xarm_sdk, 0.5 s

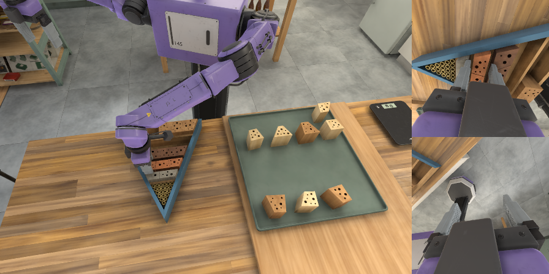R 388 -413 352, 0 0 -100, 0 -100 0, 94. L 589 -8 91, 0 0 -100, -90 -44 0, 41. Base. Camera 875 287 787, -53 -17 -83, -30 95 0
right.set_servo_cartesian([387.9, -413.3, 351.6, -180.0, -0.1, 0.1])
right.set_gripper_position(850)
left.set_servo_cartesian([589.0, -8.4, 90.6, 179.9, 0.0, -64.2])
left.set_gripper_position(370)
base.move(0.0, 0.0, 0.0)

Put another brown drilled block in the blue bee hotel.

right.set_servo_cartesian([388.0, -413.2, 351.7, -180.0, -0.1, 0.1])
left.set_servo_cartesian([588.8, -8.6, 101.2, 179.9, 0.0, -64.2])
left.set_gripper_position(343)
base.move(0.0, -0.1, 0.0)
